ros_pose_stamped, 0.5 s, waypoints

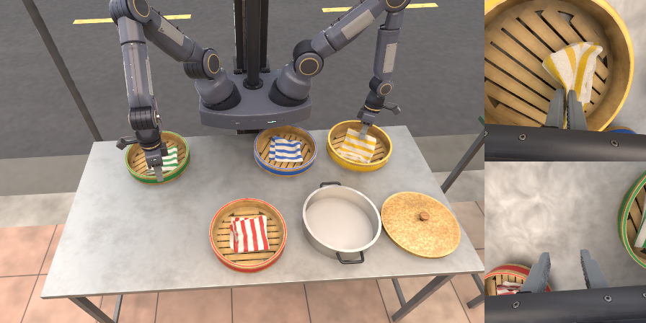R 440 -357 943, 14 1 -99, -96 -23 -13, 40. L 209 439 829, 25 -15 -96, 82 -50 29, 4. Base. Camera 1144 -93 1796, -65 2 -76, 6 100 -2
right_pose: {position: {x: 0.4398, y: -0.3567, z: 0.9427}, orientation: {x: -0.784, y: 0.617, z: -0.051, w: 0.046}}
right_gripper: {position: 0.0400}
left_pose: {position: {x: 0.2091, y: 0.4392, z: 0.8285}, orientation: {x: 0.863, y: 0.484, z: 0.071, w: 0.127}}
left_gripper: {position: 0.0044}
base: {forward: 0.0000, left: 0.0000, turn_left: 0.000}

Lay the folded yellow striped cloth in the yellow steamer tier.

right_pose: {position: {x: 0.4396, y: -0.3568, z: 0.9428}, orientation: {x: -0.784, y: 0.617, z: -0.052, w: 0.045}}
left_pose: {position: {x: 0.1867, y: 0.4530, z: 0.7994}, orientation: {x: 0.862, y: 0.482, z: 0.077, w: 0.136}}
left_gripper: {position: 0.0061}
base: {forward: 0.0000, left: 0.0001, turn_left: 0.000}
